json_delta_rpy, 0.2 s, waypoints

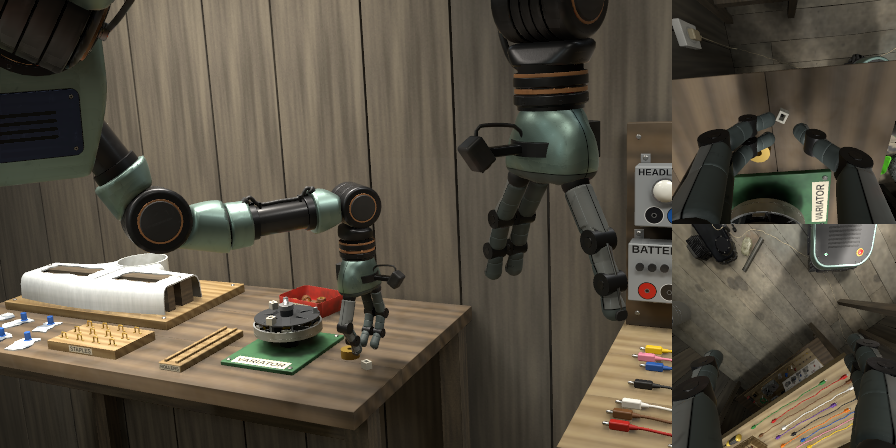R 448 -432 1120, 0 0 -100, 0 100 0, 126, tips 0 -75 146, 12 74 147, -12 74 147. L 540 198 848, 0 0 -100, -86 -51 0, 18, tips 0 18 146, 12 -17 147, -12 -17 146. Base. Camera 28 -981 1323, 37 91 -21, 92 -39 -7

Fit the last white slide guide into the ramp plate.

{"right": {"position": {"x": -0.4, "y": 0.2, "z": 0.2}, "rotation": {"roll": 0.0, "pitch": -0.1, "yaw": 0.0}}, "left": {"position": {"x": 0.1, "y": 0.2, "z": -7.9}, "rotation": {"roll": 0.0, "pitch": -0.3, "yaw": 0.2}, "grip": 0.14, "thumb": {"thumb_x": 0.0, "thumb_y": -0.5, "thumb_z": -0.1}, "index": {"index_x": 0.0, "index_y": 0.1, "index_z": 0.0}, "middle": {"middle_x": 0.0, "middle_y": -0.1, "middle_z": 0.0}}}
